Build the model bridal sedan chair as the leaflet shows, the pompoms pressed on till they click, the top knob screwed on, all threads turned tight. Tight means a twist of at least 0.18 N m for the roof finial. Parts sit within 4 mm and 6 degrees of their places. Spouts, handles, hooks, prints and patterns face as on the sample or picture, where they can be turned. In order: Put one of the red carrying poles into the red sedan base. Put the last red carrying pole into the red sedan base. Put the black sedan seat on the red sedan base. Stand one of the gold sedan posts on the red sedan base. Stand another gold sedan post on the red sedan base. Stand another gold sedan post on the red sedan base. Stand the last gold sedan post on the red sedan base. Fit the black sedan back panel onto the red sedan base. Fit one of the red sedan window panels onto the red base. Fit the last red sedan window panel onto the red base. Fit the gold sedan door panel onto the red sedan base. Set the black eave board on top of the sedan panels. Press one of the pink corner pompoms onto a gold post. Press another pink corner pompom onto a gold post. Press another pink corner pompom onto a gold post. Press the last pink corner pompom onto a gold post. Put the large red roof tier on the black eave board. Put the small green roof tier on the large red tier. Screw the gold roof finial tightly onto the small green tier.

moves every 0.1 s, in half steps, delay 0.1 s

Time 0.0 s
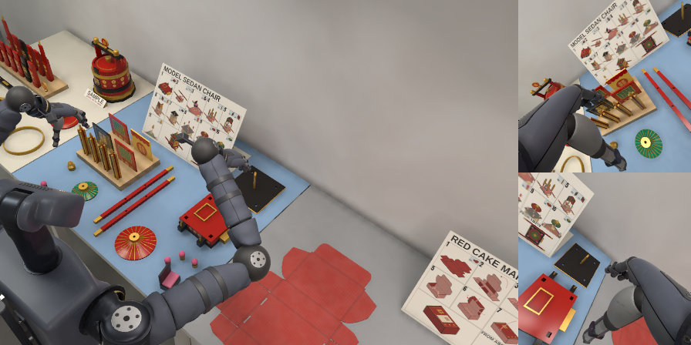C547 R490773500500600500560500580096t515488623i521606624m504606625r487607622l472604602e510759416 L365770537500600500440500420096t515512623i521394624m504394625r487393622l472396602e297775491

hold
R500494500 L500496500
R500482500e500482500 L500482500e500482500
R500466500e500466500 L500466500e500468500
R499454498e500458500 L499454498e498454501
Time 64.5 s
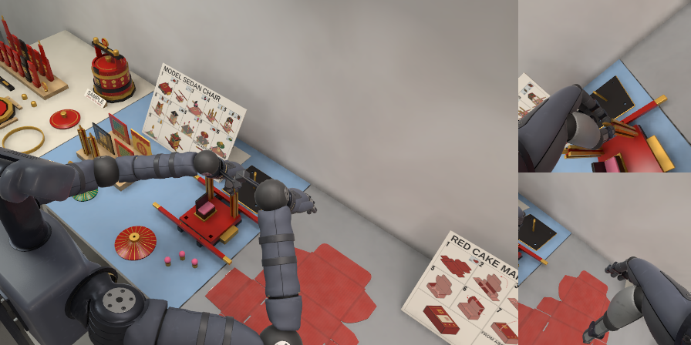C547 R532747442500600500564500577096t515488623i521606624m504606625r487607622l472604602e524740354 L497797508501600501435501424000t519464624i520446626m506456571r490459563l479461557e401767495

L498528501t498485495m500500497r500500497l501500498
Lm500500497l500500498
Lt501485495m500500497r500499497l500500498
Lt502486495i503517493m500500497l500500498
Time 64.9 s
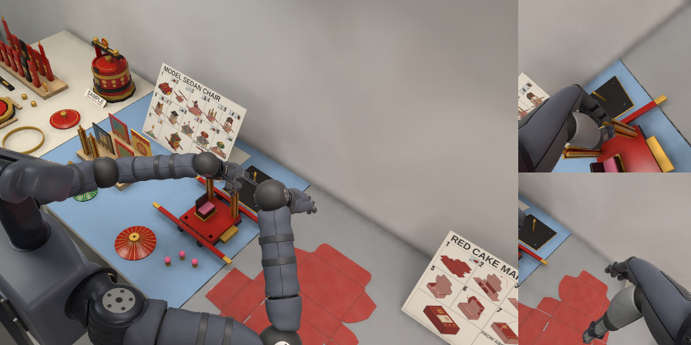C547 R532748442500600500564500577096t515488623i521606624m504606625r487607622l472604602e524740354 L497798508501600501435501424000t516464624i516446626m506456567r490459560l479460554e401767494

L496518501t501490497i502512496r500500498
L496500501t500497499i501504499m500500501r500501501l500500501
L496478501t500501500i500499500m500500502
L495456504t500502500i500498500
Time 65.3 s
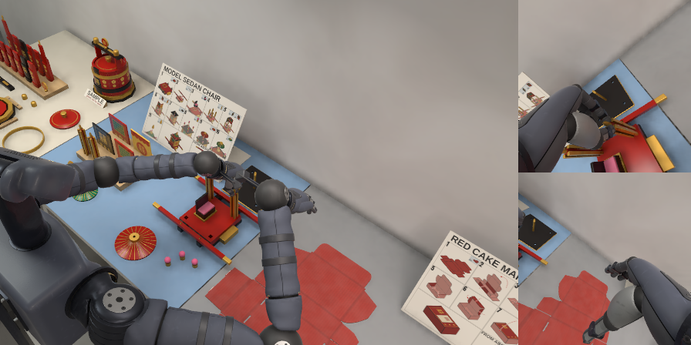C547 R532748442500600500564500577096t515488623i521606624m504606625r487607622l472604602e524740354 L496797508500600500435499424000t516465624i516444626m506456567r490459560l478460554e401766495

L483440507t500503500i499497500e495474518
L452452520t500505500i499493500m500500501r500500501e466484533
L423468536t499514500i499485499m500501503r500500502l500500502
L407486547500500500500t499516501i499482500m500501504r500500504l500500503
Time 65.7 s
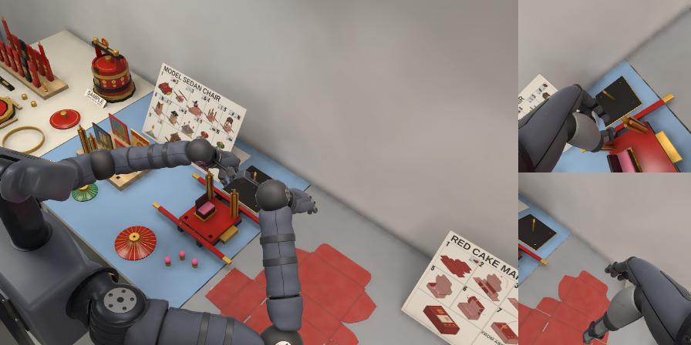C547 R532748442500600500564500577096t515488623i521606624m504606625r487607622l472604602e524740354 L487787512500600500435500424010t516471624i515437626m507456569r490459561l478460555e394764501

L405496547t499511501r500500504l500500503
L405500545t500505500i500494500m500500502r500500502
L404500544m500499503r500500502l501500502
L405500545e407498524
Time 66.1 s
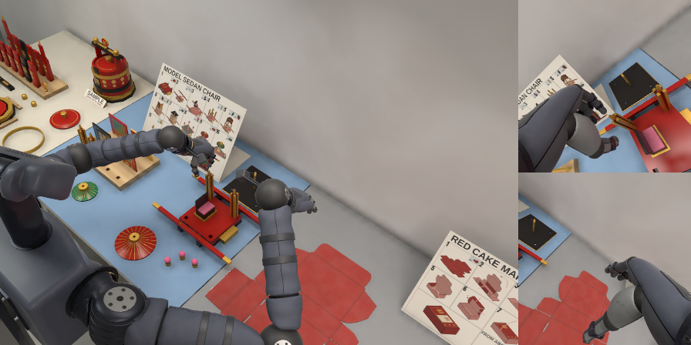C547 R532748442500600500564500577096t515488623i521606624m504606625r487607622l472604602e524740354 L466786522500600501435500424027t515482624i515424625m507457573r490460565l478460558e374767508

L405500545
L405498547
L405500545
L407500545
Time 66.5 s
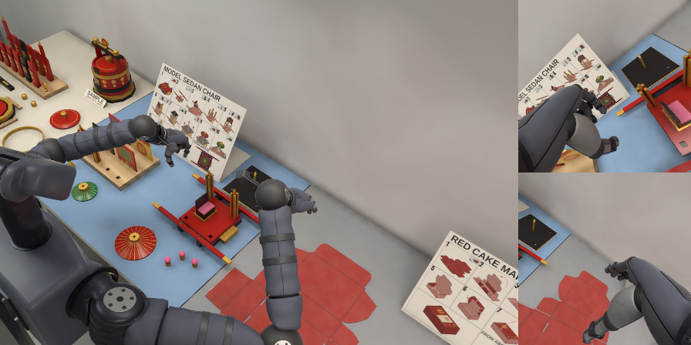C547 R532748442500600500564500577096t515488623i521606624m504606625r487607622l472604602e524740354 L444786533500600500435500424028t515482624i515424625m507456574r490460566l479460559e353766510

L407500545
L405498545
L405500545
L405500545e408464484
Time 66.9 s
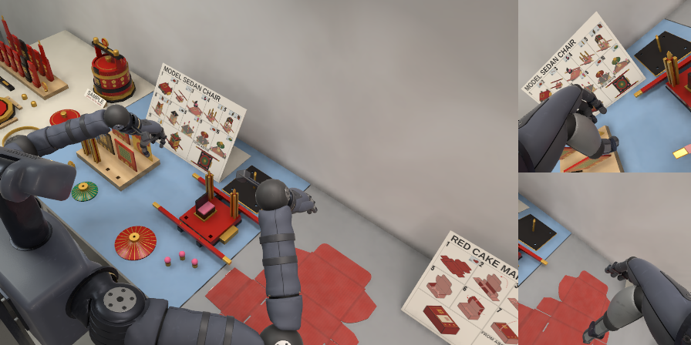C547 R532748442500600500564500577096t515488623i521606624m504606625r487607622l472604602e524740354 L423786542500600500435500424028t515483624i515424625m507456574r490460566l479460559e332762508

L405498545
L405498545
L407500545
L405500545
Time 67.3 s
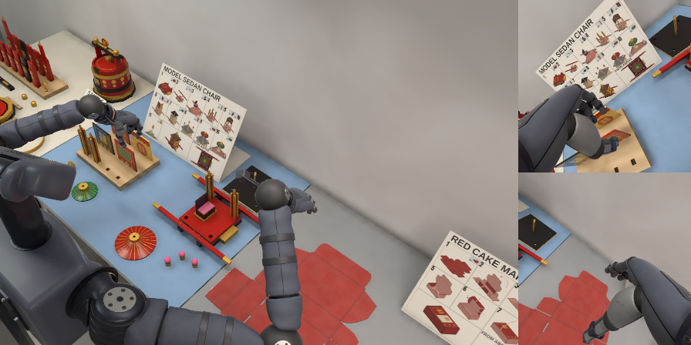C547 R532748442500600500564500577096t515488623i521606624m504606625r487607622l472604602e524740354 L402786552500600500435500424028t515483624i515424625m507456574r490460566l479460559e314752503

L405500545
L405500545
L405500545
L409504544
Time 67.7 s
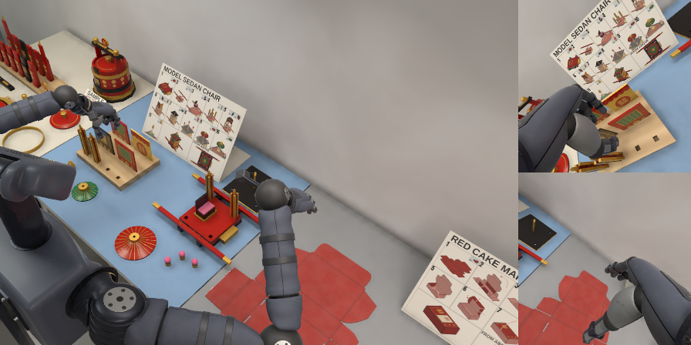C547 R532748442500600500564500577096t515488623i521606624m504606625r487607622l472604602e524740354 L381786562500600500435500424028t515483624i515424625m507456574r490460566l479460559e301740496

L414512541
L436524530
L462530519
L481520507
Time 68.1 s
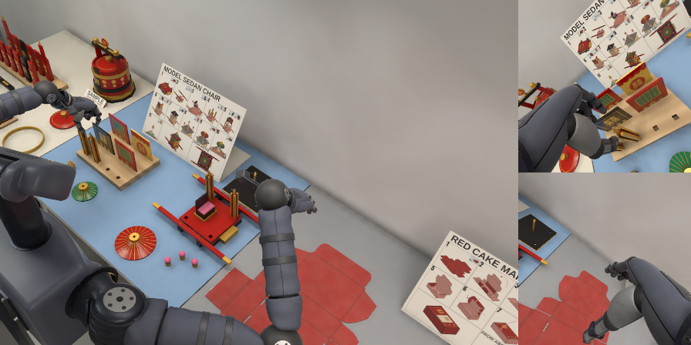C547 R532748442500600500564500577096t515488623i521606624m504606625r487607622l472604602e524740354 L367790569500600500435500424028t515483624i515424625m507456574r490460566l479460559e297733493

hold
hold
L502500499
hold
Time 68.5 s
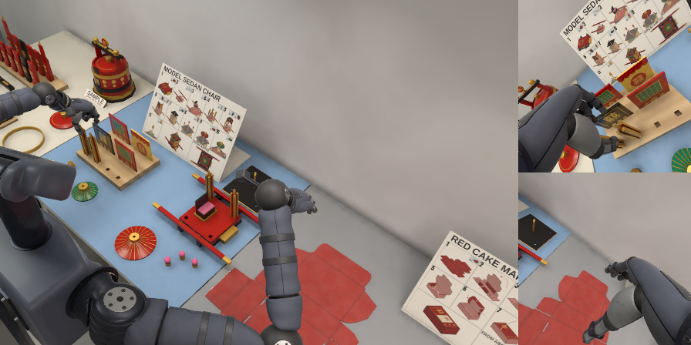C547 R532748442500600500564500577096t515488623i521606624m504606625r487607622l472604602e524740354 L366791569500600500435500424028t515483624i515424625m507456574r490460566l479460559e297733493

L500504500t500496500i500504500
L502518501t500495500i500505500
L502536501500498500500i500505500
L502548501t500496500i500505500
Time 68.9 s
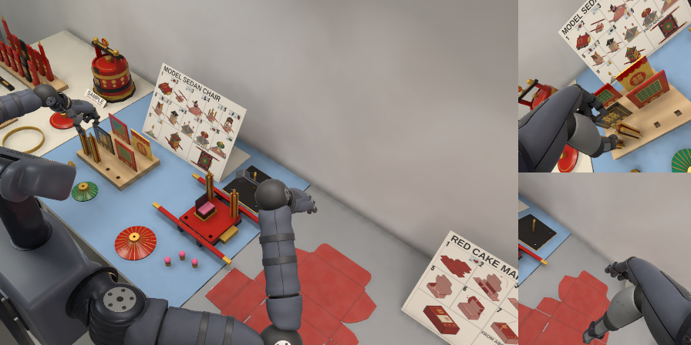C547 R532748442500600500564500577096t515488623i521606624m504606625r487607622l472604602e524740354 L367795569500600500435500424021t515478624i515428625m507456574r490460566l479460559e297735493

L501552502t500497500i500505500
L502542499t500497500i500505500
L500528500t500496500i500505500
L499514498i500505500
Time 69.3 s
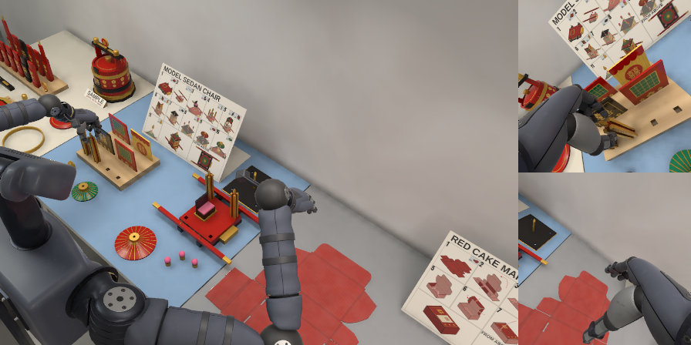C547 R532748442500600500564500577096t515488623i521606624m504606625r487607622l472604602e524740354 L367804570500600500436500424015t516475624i515434626m507456574r490460566l479460559e298739494

Lt499496500i500505500
Lt499496500i500506500
Lt500496500i501506500
Lt500499500i500502500
